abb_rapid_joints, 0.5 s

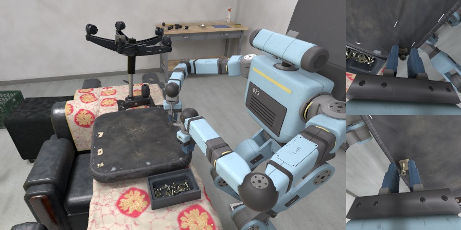R joints 75 45 -80 114 -100 93 -15, 523 -209 98, -1 0 -100, 99 -14 -1, 21. L joints 79 24 -86 107 -100 92 16, 511 48 93, 0 0 -100, -91 -41 0, 21. Torso joints 274. Camera 748 767 753, -19 -82 -54, -97 23 0
T_ROB_R: MoveAbsJ [74.7,45.3,-79.9,113.5,-99.9,93.4,-14.8], vmax, fine, tool0;
T_ROB_R: g_MoveTo 21.1;
T_ROB_L: MoveAbsJ [78.8,24.5,-86.2,106.6,-100.1,92.1,15.8], vmax, fine, tool0;
T_ROB_L: g_MoveTo 21.2;
Set_torso [273.8];

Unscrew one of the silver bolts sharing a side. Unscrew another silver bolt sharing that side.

T_ROB_R: MoveAbsJ [71.9,45.0,-76.6,113.7,-101.5,95.2,51.6], vmax, fine, tool0;
T_ROB_L: MoveAbsJ [81.6,24.5,-89.2,106.5,-98.0,89.7,-50.5], vmax, fine, tool0;
